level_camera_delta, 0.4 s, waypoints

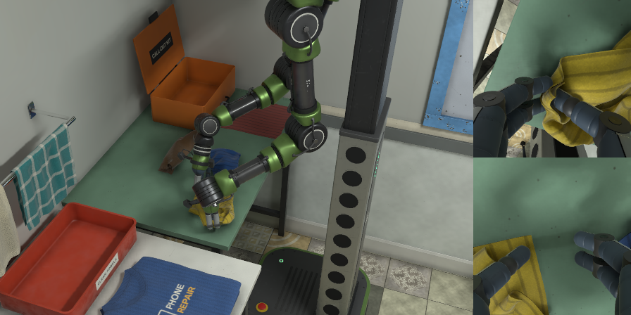R -112 1369 1653, -2 98 19, 27 -18 95, 45, tips 0 -31 145, 12 31 146, -12 31 146. L -64 1375 1456, 8 99 12, -9 -11 99, 0, tips 0 4 142, 12 -8 145, -12 -8 145. Base. Camera 1401, 1 60 80, 100 -1 0

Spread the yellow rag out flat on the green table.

R500511500500500500500t500500500i500500500m500501500 L500500500t500489495i500513494m500512495 B500500500
